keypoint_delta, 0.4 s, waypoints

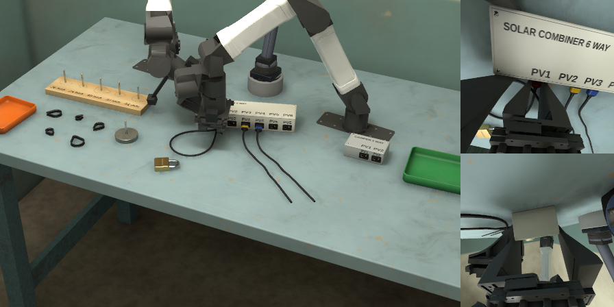R -61 1045 1740, 79 60 -10, 12 1 99, 70. L -23 1067 1687, 1 99 15, 99 1 -14, 17. Camera 1885, 0 57 82, 100 -1 0

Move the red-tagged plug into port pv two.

R496500498498500506500500485 L497500494485500501505500498
